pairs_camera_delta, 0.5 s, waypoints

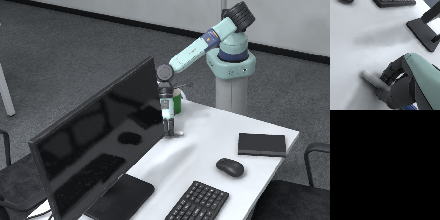R 27 86 1813, 13 84 52, -15 54 -83, 12, tips 16 34 124, 21 61 126, 4 60 125, -13 57 122, -28 57 109. Camera 1809, -6 -84 -54

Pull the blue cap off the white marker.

position x=+16 y=-35 z=-12 rotation rx=-5.0 ry=-10.0 rz=+1.0 grip=-12 thumb thumb_x=+2 thumb_y=+22 thumb_z=-9 index index_x=+0 index_y=-14 index_z=-5 middle middle_x=+0 middle_y=-4 middle_z=-1 ring ring_x=+1 ring_y=-4 ring_z=-2 little little_x=+0 little_y=+0 little_z=+0
